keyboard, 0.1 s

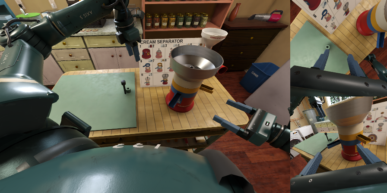R 291 332 230, -64 17 75, 76 0 65, 99. L -51 248 478, 17 98 11, 56 0 -83, 52. Base. Head 31 48. Camera 528, 0 74 67, 100 0 0

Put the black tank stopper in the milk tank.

L> a17 f14 w3 q1
